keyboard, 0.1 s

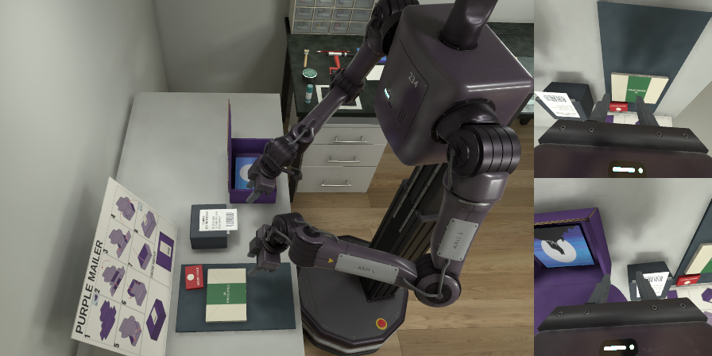R 6 1037 745, -39 92 0, 3 1 -100, 45. L 17 1037 506, -39 92 -1, 3 0 -100, 45. Base. Camera 1157, 4 79 61, 100 -5 0

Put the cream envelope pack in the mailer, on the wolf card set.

R> s23 L> s23
